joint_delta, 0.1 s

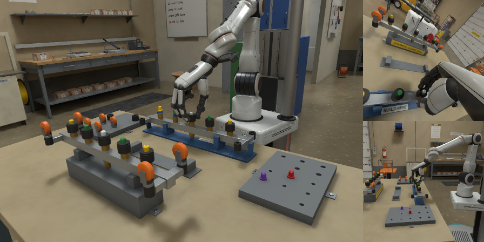R joints -23 -12 126 -49 50 51, 520 120 107, 0 1 -100, 95 -32 0, 23, tips 21 45 176, 34 90 178, 9 90 178, -14 61 79, -31 60 72. Torso joints 403. Base. Camera 1085 815 402, -56 -76 -33, -79 61 -5

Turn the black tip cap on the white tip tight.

R448558444398676672485t502508498i499494498m499495498r500500499l501500501 B500500500
